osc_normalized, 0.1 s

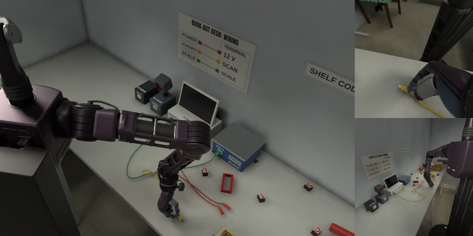R 113 -409 23, -5 -57 -82, -60 67 -43, 0, tips 14 33 102, 14 43 102, 5 37 61, -8 34 54, -18 33 49. Base. Camera -549 -509 1139, 73 11 -68, 16 -99 1

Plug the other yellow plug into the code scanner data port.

[0.008, -0.012, 0.001, -0.006, -0.002, -0.003, 0.85, -0.001, -0.017, 0.007, 0.000, 0.000, 0.000, 0.000, 0.000, 0.000, 0.000, 0.000, 0.000, 0.000, 0.000, 0.000, 0.000, 0.000, 0.000]
